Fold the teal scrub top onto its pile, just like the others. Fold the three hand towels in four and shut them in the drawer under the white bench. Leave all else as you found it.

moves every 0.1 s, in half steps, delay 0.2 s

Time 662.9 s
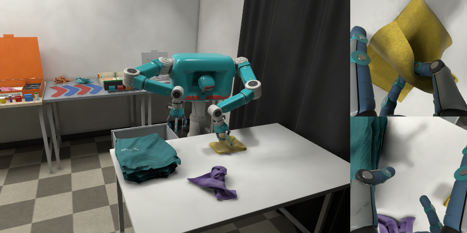C523 R508663602500600500600500493060t500463623i596500609m500537623r404500608e440594620 L585686609540590515585457530003t500512621i582500619m500495618r424500622e624610631

L489518498503500490500
L489520498502500489500
L489518498502500489500
L489516498503500490500
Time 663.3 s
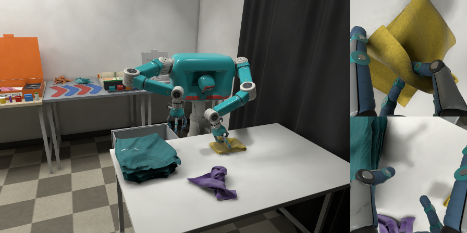C523 R508663602500600500600500493060t500463623i596500609m500537623r404500608e440594620 L583690608547587517582450530003t500512621i582500619m500496618r424500622e615614633

L489514498502502492500
L493510500501502494500
L495506501500500496500
hold
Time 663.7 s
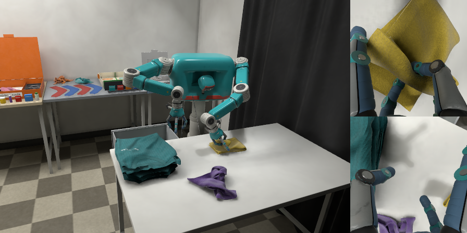C523 R508663602500600500600500493060t500463623i596500609m500537623r404500608e440594620 L581693607552583518579445528003t500512621i582500619m500496618r424500622e607617635

hold
hold
hold
L497498501t500486492i503500498m500515489r496500498
Lt500497498i507500495m500500499r489500494
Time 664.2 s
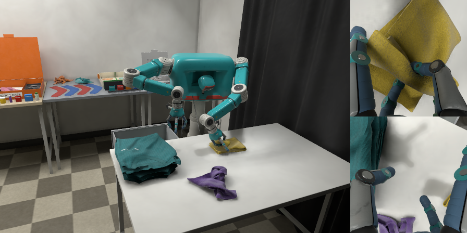C523 R508663602500600500600500493060t500463623i596500609m500537623r404500608e440594620 L581694607553583519578444528003t500512621i582500619m500496618r424500622e606617635

L497496501t500505502i513500490m500487504r485500491
Lt500510502m500482505r487500492
L497496501t500512502i509500493m500481504r491500493
L497498501t500507501m500489502r494500495
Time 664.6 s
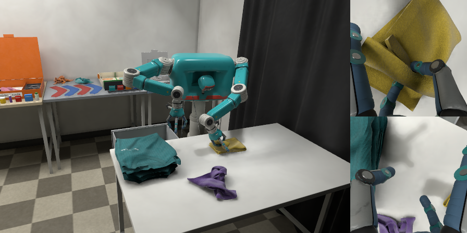C523 R508663602500600500600500493060t500463623i596500609m500537623r404500608e440594620 L581694607553583519578444528016t500516622i592500612m500487621r412500614e605617635

L497498501t500502500m500496500r495500496
L496498500501500503500m500501500r498500499
L491498499499500506500t500498500r497500498
L485498498497500510500t500495498i499500501m500506498r500500501
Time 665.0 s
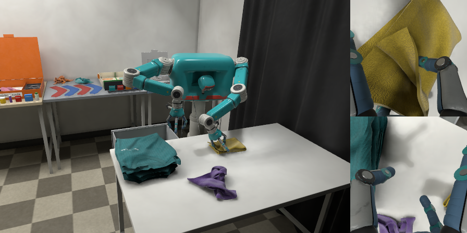C523 R508663602500600500600500493060t500463623i596500609m500537623r404500608e440594620 L580694607552584519579445528032t500523623i597500608m500477623r405500609e605618636

L480496495496500511500t500499500m500501500r499500499
L476496493495500513500t500501500
L475498492493500517500m500498501
L475498492494500518500i500500499r497500497
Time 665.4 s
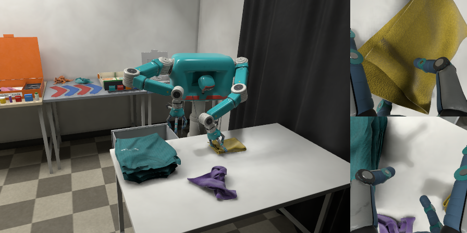C523 R508663602500600500600500493060t500463623i596500609m500537623r404500608e440594620 L575694605544589516583453530029t500521623i596500609m500479623r406500611e605617635

L473496491495500516500r497500497
L472496493495500516500i501500499
L472496493494500515500i502500498
L474498494494500515500i502500498e503496499
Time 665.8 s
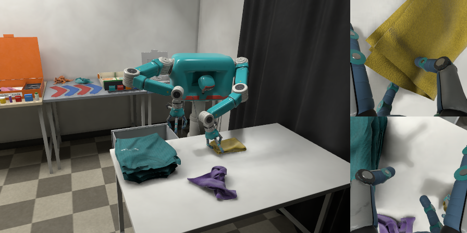C523 R508663602500600500600500493060t500463623i596500609m500537623r404500608e440594620 L569694603533594512588465532030t500522623i594500611m500478623r407500611e607617635

L472498493494500518500i503500497e504494498
L473496491494500518500
L475494492494500518500
L478486494494500515500
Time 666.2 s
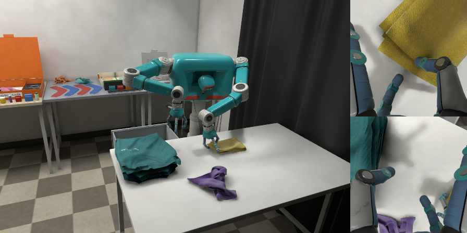C523 R508663602500600500600500493060t500463623i596500609m500537623r404500608e440594620 L563694601521597508592477533030t500522623i594500611m500478623r407500612e607616634

L483480497495500513500
L487474499497500510500
L490470501498500508500t500505500m500495500
L495468501499500506500t500507500m500492500
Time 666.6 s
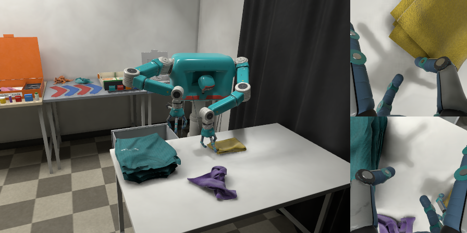C523 R508663602500600500600500493060t500463623i596500609m500537623r404500608e440594620 L559690600512599504593487533031t500522623i594500611m500478623r407500612e611614633

L498468503499500506500m500493500
L500466504
L501468505499500502500
L504468505499500502500
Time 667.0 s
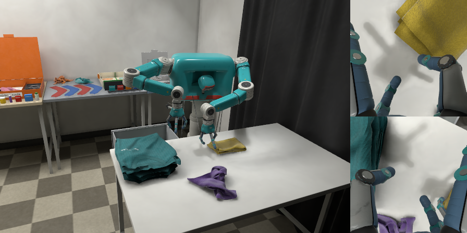C523 R508663602500600500600500493060t500463623i596500609m500537623r404500608e440594620 L558684600509600504594490534044t500529623i594500611m500471623r407500612e615611632

L506468506498500503500
L509468508
L510470511499500502500
L511472509
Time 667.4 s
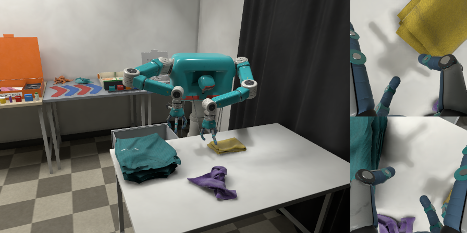C523 R508663602500600500600500493060t500463623i596500609m500537623r404500608e440594620 L560678601507600502594493533045t500529623i594500611m500471623r407500612e619608631

L511474509501500503500
L513476510e523482497
L513478510499500502500
L509482508
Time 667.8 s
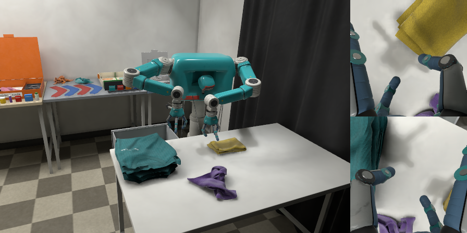C523 R508663602500600500600500493060t500463623i596500609m500537623r404500608e440594620 L563672603506600502594494534045t500529623i594500611m500471623r407500612e624605630

L507488504
hold
hold
hold
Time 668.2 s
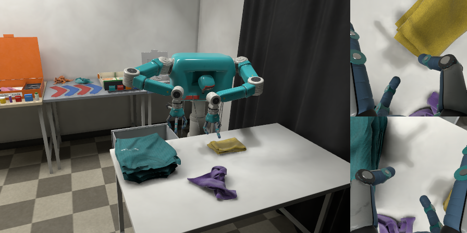C523 R508663602500600500600500493060t500463623i596500609m500537623r404500608e440594620 L564671604505600502594495534045t500529623i594500611m500471623r407500612e627603630

R504498500500498500500 L509494505499498502500t500506500m500495500
R510498499 L519492507
R515498497499496497500 L533488508496496502500
R520498498500492496500 L542484511494494503500
R525500496501490494500 L553482512494492503500
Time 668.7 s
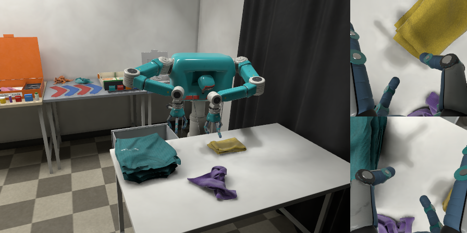C523 R509663602500600500600500494060t500463623i596500609m500537623r404500608e441594619 L566670604504600501594496535053t500534623i594500611m500467623r407500612e632603630

R533502496501490494500 L559482514494490503500m500499500
R534504497500490496500 L564482514494490503500
R534506497500490496500 L564484514494492503500
R534506497501490494500 L564484514494492503500
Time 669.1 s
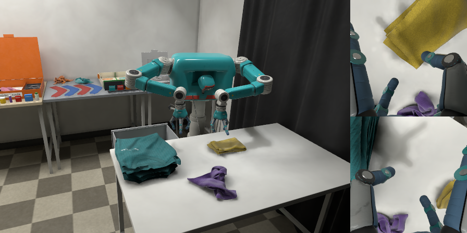C523 R515664600505600501600495501060t500463623i596500609m500537623r404500608e445596617 L578666607502600496591500541056t500535623i594500611m500466623r407500612e646601633

R536506498501490494500 L564486514494490503500
R538506499501490494500 L564490514494490503500
R539508500501490494500 L565492512494492503500
R539508500501490494500 L565494512494492503500
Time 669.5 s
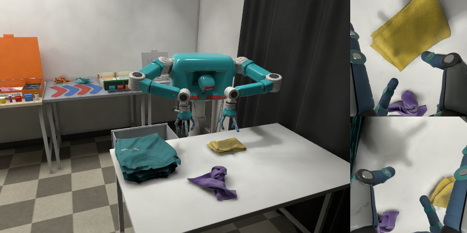C523 R523666600508600503599491509060t500463623i596500609m500537623r404500608e451599615 L592664609500600491588505547056t500535623i594500611m500465623r407500612e661599640

R541510501501490494500 L565494512492490502500e557488541
R541510501500492496500 L565496512493488500500e553484540
R542512504500492496500 L563498511494488499500
R545512503500492496500 L563500511492488498500
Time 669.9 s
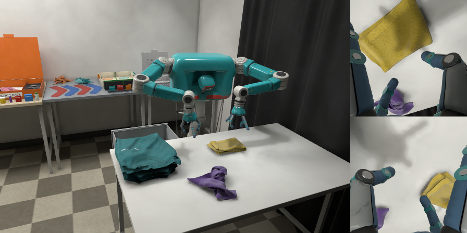C523 R533669599513599505598487517060t500463623i596500609m500537623r404500608e457603613 L607663612499599485584509553056t500535623i594500611m500465623r407500612e673596649

R545514503500492496500 L565500512492486498500
R546516504499492495500 L565500512492486498500
R548518505499492495500 L564500510492488498500
R548520505500494496500 L564502510492488498500
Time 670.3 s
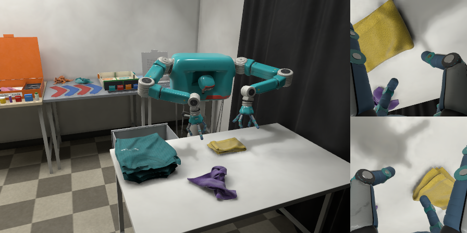C523 R542672600515599506596484522060t500463623i596500609m500537623r404500608e465606611 L620663614502598480579511560056t500535623i594500611m500465623r407500612e682594658

R548522505500494496500 L564502510492486498500
R552522507500492496500 L564504510493486496500
R552522507499492495500 L564506510493488496500
R552524507499492495500 L564508510494488499500
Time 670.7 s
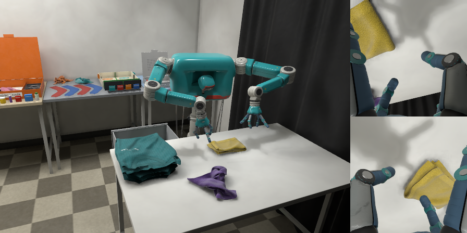C523 R554678601519598507594480528060t500463623i596500609m500537623r404500608e475611611 L635665616506596474573513567056t500535623i594500611m500465623r407500612e689593668

R552524507500492496500 L562508509494488499500
R549522508500494496500 L557508506492488498500
R543518506500496496500e539510504 L548508505494490499500
R531514507499496497500 L536504505497492498500
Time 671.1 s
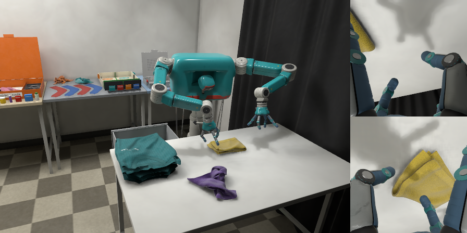C523 R565683602521597509592477533060t500463623i596500609m500537623r404500608e485616612 L649667617510595470567516573056t500535623i594500611m500465623r407500612e694591678

R523508504 L526502504497494498500
R510504503498498499500 L512500503
R502498501
L499498502
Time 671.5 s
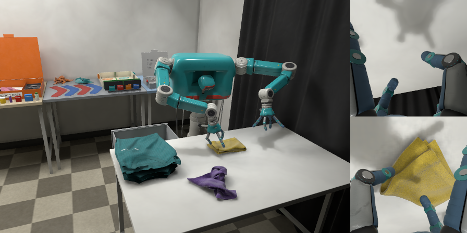C523 R570686603522597509591476535060t500463623i596500609m500537623r404500608e490617612 L655668618512594468564517575056t500535623i594500611m500465623r407500612e696590682

L499498502
R502500501t500496500m500504500
R504510500499500502500t500491500m500509500
R506522501500500504500
